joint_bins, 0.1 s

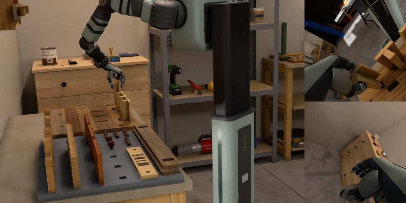R joints 149 77 34 118 53 7 -64, 468 -351 274, 1 0 -100, 98 18 1, 50, tips 13 8 105, 18 71 106, 3 71 105, -10 72 102. L joints 107 0 -9 76 -55 -42 -94, 464 122 126, 1 -2 -100, 56 83 -1, 27, tips 12 -20 104, 20 -59 105, 5 -60 105, -8 -36 47. Torso joints 831. Base. Camera -1093 1570 540, 66 -72 -23, -74 -67 -5

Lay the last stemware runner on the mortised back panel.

128 128 128 128 128 128 128 159 128 128 128 128 128 128 128 128 128 128 128 128 127 127 127 128 128 130 126 39 128 128 128 128 128 128 128 128 128 128 128 128 128 128 128 128
